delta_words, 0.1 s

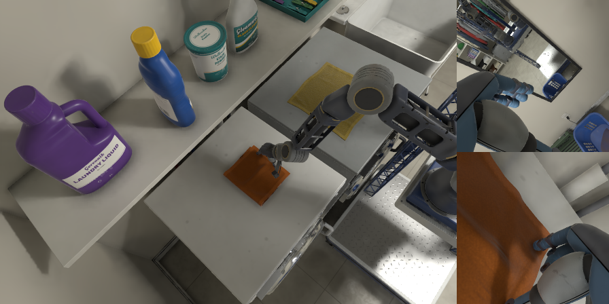R 45 1071 497, 0 100 0, -73 0 68, 57, tips 13 -8 104, 13 86 105, 5 36 62, -8 34 55. L 511 311 86, 0 100 0, 68 0 73, 81, tips 13 10 103, 18 -89 104, 3 -89 105, -11 -90 102. Camera 1087, -9 89 45, 99 10 0

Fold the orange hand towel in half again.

R down 1 close 32t501526503i500474502m500500497r500500498 L right 0 tipaway 0
